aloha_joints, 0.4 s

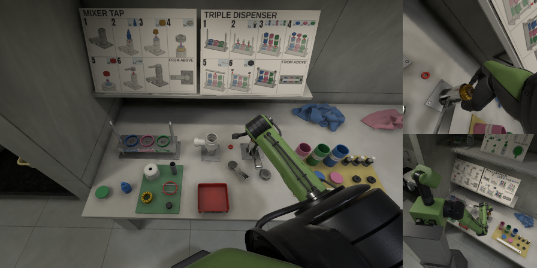R joints 1 34 96 -74 32, 459 -452 118, -15 -26 -95, 86 -51 1, 28, tips 15 17 124, 15 77 126, 7 44 74, -10 40 66. Torso joints 880. Base. Head -25 53. Camera 117 -31 787, 55 -25 -80, -42 -91 0
[0.023, 0.593, 1.672, -1.283, 0.552, 0.30, 0.015, 0.017, 0.124, 0.015, 0.077, 0.126, 0.007, 0.044, 0.074, -0.010, 0.040, 0.066, 0.880, 0.000, 0.000, 0.000, -0.436, 0.924]

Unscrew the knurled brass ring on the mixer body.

[0.018, 0.609, 1.672, -1.419, 1.394, 0.24, 0.015, 0.022, 0.124, 0.015, 0.071, 0.126, 0.007, 0.044, 0.074, -0.010, 0.040, 0.065, 0.880, 0.000, 0.000, 0.000, -0.435, 0.924]
